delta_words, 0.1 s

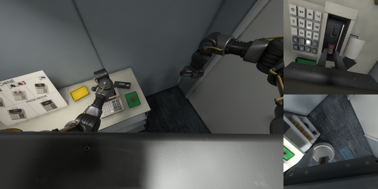R 316 613 442, 0 100 0, 100 0 -1, 110. L -241 729 409, 0 100 -1, -38 1 93, 23. Camera 1603, 0 88 48, 100 0 0

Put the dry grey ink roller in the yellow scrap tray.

R right 0 L down 14 tipaway 0 close 4
